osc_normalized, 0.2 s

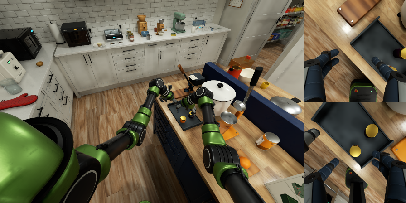R 726 65 1031, 16 2 -99, 14 -99 0, 79, tips 0 -49 146, 12 47 146, -12 48 147. L 784 207 1027, 41 -1 -91, -3 -100 0, 79, tips 0 49 145, 12 -47 147, -12 -47 147. Base. Head 25 45. Camera 110 35 1717, 64 30 -71, 42 -91 0

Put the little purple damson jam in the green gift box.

[0.004, 0.000, -0.047, 0.000, 0.000, 0.000, -0.12, 0.000, 0.032, 0.000, 0.000, -0.037, 0.000, 0.000, -0.028, 0.000, 0.002, 0.002, -0.002, 0.000, 0.000, 0.000, -0.26, 0.000, 0.000, 0.000, 0.000, 0.000, 0.000, 0.000, 0.000, 0.000, 0.000, 0.000, 0.000, 0.000, 0.000]
